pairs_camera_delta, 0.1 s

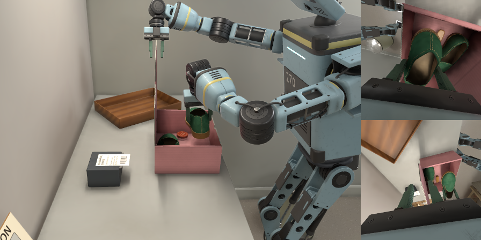R -107 -293 1457, -1 100 4, 100 1 6, 36. L 72 -9 1244, 4 78 63, -100 8 -3, 71. Base. Camera 713, 4 -90 -43

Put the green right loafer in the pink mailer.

R: position x=+0 y=+1 z=+0 rotation rx=+0.0 ry=+0.0 rz=+0.0 | L: position x=+5 y=+44 z=+24 rotation rx=+0.1 ry=+0.0 rz=-0.1 grip=-13 | base forward=+0 left=+0 turn_left=+0.0
